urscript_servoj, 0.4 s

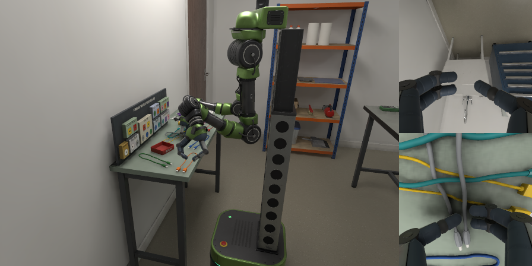R joints -1 3 96 40 -93 102, 484 -146 864, -2 0 -100, -11 -99 0, 12, tips 0 -15 128, 12 14 129, -12 14 129. L joints 36 -13 137 -59 -115 -65, 252 519 1051, 13 59 -80, -98 20 -1, 26, tips 0 22 130, 12 -21 131, -12 -21 131. Torso joints 703. Base. Camera -31 1407 1544, 24 -90 -37, -97 -26 0
servoj([-0.0091, 0.0452, 1.6825, 0.6955, -1.6283, 1.7715]) # right
rq_move(231) # right
set_thumb([0.000, -0.015, 0.128]) # right
set_index([0.012, 0.014, 0.129]) # right
set_middle([-0.012, 0.014, 0.129]) # right
servoj([0.6260, -0.2207, 2.3872, -1.0340, -2.0040, -1.1324]) # left
rq_move(203) # left
set_thumb([0.000, 0.022, 0.130]) # left
set_index([0.012, -0.021, 0.131]) # left
set_middle([-0.012, -0.021, 0.131]) # left
set_torso([0.703])
set_base([0.000, 0.000, 0.0000])

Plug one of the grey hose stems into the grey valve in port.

servoj([-0.0097, 0.0464, 1.6762, 0.6959, -1.6291, 1.7622]) # right
rq_move(224) # right
set_thumb([0.000, -0.017, 0.130]) # right
set_index([0.012, 0.016, 0.131]) # right
set_middle([-0.012, 0.016, 0.131]) # right
rq_move(202) # left
set_base([0.000, 0.000, -0.0001])
